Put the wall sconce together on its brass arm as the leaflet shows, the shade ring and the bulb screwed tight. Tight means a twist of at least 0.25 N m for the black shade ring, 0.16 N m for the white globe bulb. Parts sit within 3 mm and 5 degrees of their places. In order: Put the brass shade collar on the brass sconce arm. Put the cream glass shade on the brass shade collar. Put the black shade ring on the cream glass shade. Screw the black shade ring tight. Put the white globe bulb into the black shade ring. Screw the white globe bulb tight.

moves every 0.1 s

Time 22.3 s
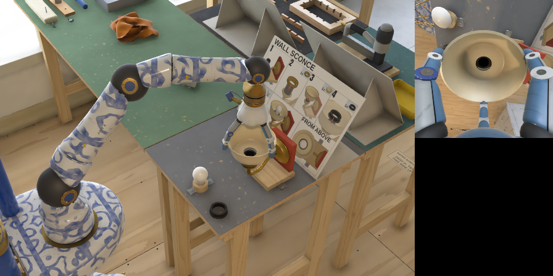C543 R533770536500600500596500527141t500419647i568538647m434538647e452708525

R500504500
R500504500
R500504500
R499504500
R499503500
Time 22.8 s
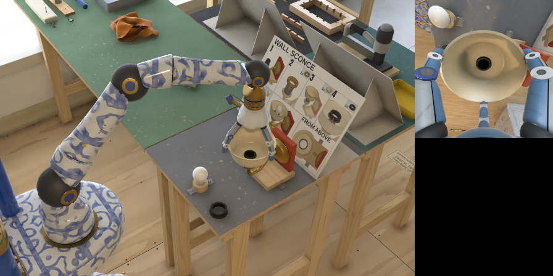C543 R533773536500600500596500527141t500419647i568538647m434538647e452708525

R500503500
R500504499
R500504499t500520505m524485504
R500503500
R500503500
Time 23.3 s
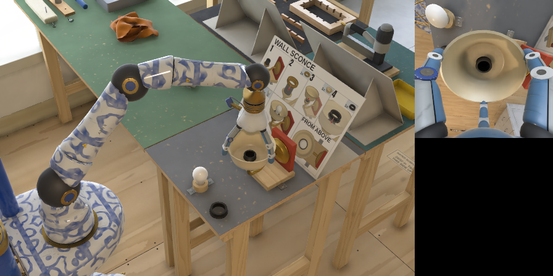C543 R533775536500600500596500527140t500419647i568538647m434537647e452708525

R500504500
R500499500
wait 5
Rt500512504i485490505m514491504
R500499500t500502501i497498501m502499501
R500498500t500499500i501500500m499500500
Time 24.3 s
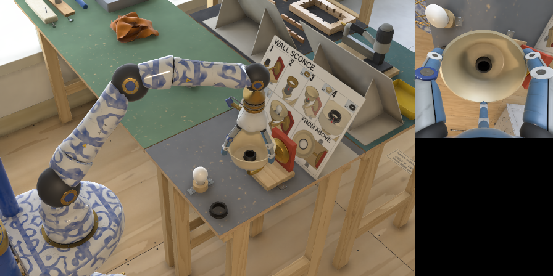C543 R533775536500600500596500527142t500418646i569538647m433538647e452708525

R500497500t500499500i501501500m499501500
R500492500t500499500i501501501m499501501
R499487500t500498499i501501500
R499482500t500494496i505503497m493504497
R500480500t500496497i505503497
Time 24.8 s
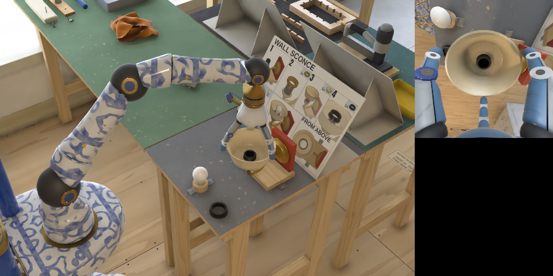C543 R532771536500600500596500527142t500415646i571540647m431540647e452707524

R500488499i504503497
R500497500m497502498
hold
R500500500
R500498500t500507504i499500501m503499502
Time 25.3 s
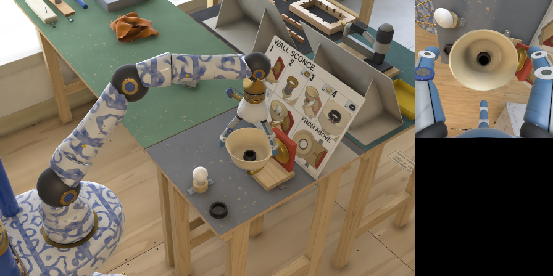C543 R533766536500600500596500527142t500412643i576543643m424543643e452707524

R499491500500497500500t500512503i494497503m508496503
R497486497500493500500t500513503i491495503m511494503
R488488485500484500500t500508501i491495503m510494502
R479493474500475500500t500502500i491495501m509495500
R472495467500471500500i490494501m510494500
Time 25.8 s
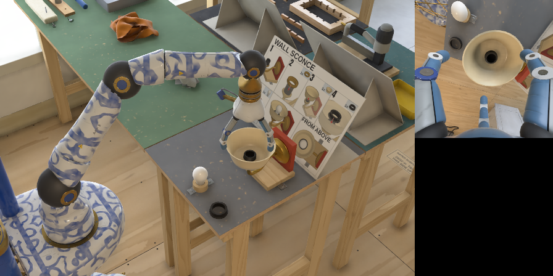C543 R528761530500600501587499549133t500426647i566538647m437536647e447701519

R469498464499470500500t500503500i490494500m510494500
R468499462499469500500t500509500i490494500m510494500
R468501462499468501500t500510500i490495500m510494500
R469507463499465501500t500509500i490494500m510494500
R471514465499462501500t500508500i490494500m510494500
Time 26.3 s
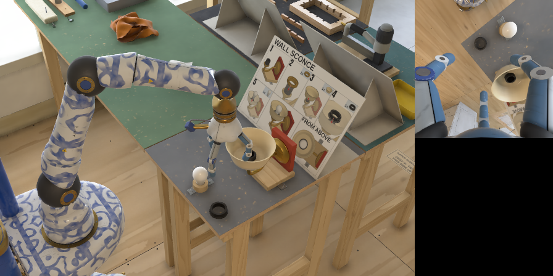C543 R510763509501600501542499591103t500436647i550529647m452528647e430688505

R477525471499461501500t500508500i490494500m510494500
R484536481499461501500t500508500i490495500m504498500
R492544491499464500500t500509500i496498500m504498500
R498547498499467500500t500509500i496498500m503499500
R503547504499468500500t500509500e520509512
